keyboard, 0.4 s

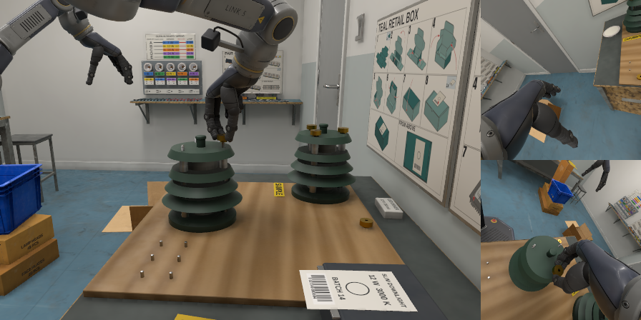R -33 124 704, 0 100 0, -63 0 78, 18, tips 15 30 124, 24 63 125, 6 62 125, -10 43 56, -22 42 51. L -383 32 1081, 0 100 0, -79 0 -62, 96, tips 15 12 123, 21 -106 124, 4 -106 125, -13 -107 122, -28 -104 102. Base. Camera 321, 0 25 97, 100 0 0

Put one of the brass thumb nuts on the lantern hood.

R> f7 x15
